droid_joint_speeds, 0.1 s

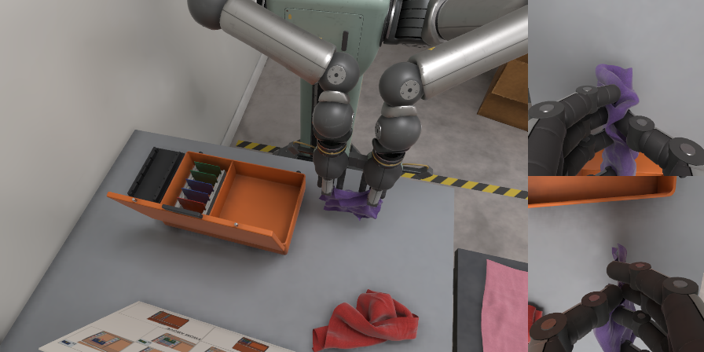R joints 125 -5 -111 85 -66 37 2, 494 102 157, 0 4 -100, -100 0 -1, 0, tips 0 -3 142, 23 2 144, 0 12 147, -23 2 144. L joints 133 37 -123 111 -72 30 -20, 494 201 156, -1 -4 -100, 100 0 -1, 1, tips 0 7 142, 23 -6 145, 0 -12 147, -23 -7 145. Torso joints 591. Base. Camera 959 146 896, -51 -23 -83, -29 95 -9

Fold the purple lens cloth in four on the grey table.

[0.00, 0.00, 0.00, 0.00, 0.00, 0.00, 0.00, 1.00, 0.000, 0.000, 0.000, 0.000, 0.000, 0.000, 0.000, 0.000, 0.000, 0.000, 0.000, 0.000, 0.00, 0.00, 0.00, 0.00, 0.00, 0.00, 0.00, 1.00, 0.000, 0.000, 0.000, 0.000, 0.000, 0.000, 0.000, 0.000, 0.000, 0.000, 0.000, 0.000, 0.000, 0.000, 0.000, 0.00]
